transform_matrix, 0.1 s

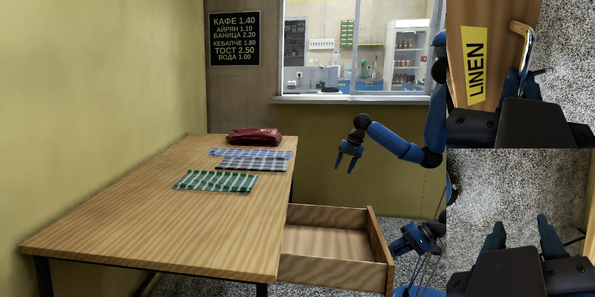R 458 -201 862, 30 1 -95, 95 0 30, 50. L 323 207 691, 78 -1 -62, -62 -1 -78, 12. Base. Camera 612 1436 1359, 23 -94 -25, -97 -23 -2
right matrix: -0.004 0.953 0.304 0.458 1.000 0.000 0.014 -0.201 0.013 0.304 -0.953 0.862; gripper: 0.050
left matrix: -0.005 -0.625 0.781 0.323 -1.000 -0.006 -0.011 0.207 0.012 -0.781 -0.625 0.691; gripper: 0.012
base: 0.000 0.000 0.000

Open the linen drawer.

right matrix: -0.004 0.952 0.306 0.457 1.000 0.000 0.013 -0.200 0.012 0.306 -0.952 0.863
left matrix: -0.005 -0.644 0.765 0.308 -1.000 0.001 -0.006 0.210 0.003 -0.765 -0.644 0.690; gripper: 0.000
base: 0.000 0.000 -0.001
